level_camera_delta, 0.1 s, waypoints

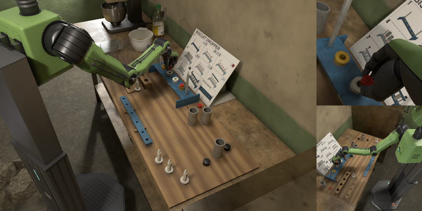R 68 837 1281, 1 100 0, 57 -1 82, 17, tips 15 31 124, 24 62 125, 6 63 125, -10 43 56. Base. Camera 969, 0 66 75, 100 0 0

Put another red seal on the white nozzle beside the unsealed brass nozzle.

R503513505501500500486t502512497i499494498m500496499r500499500 B500500500
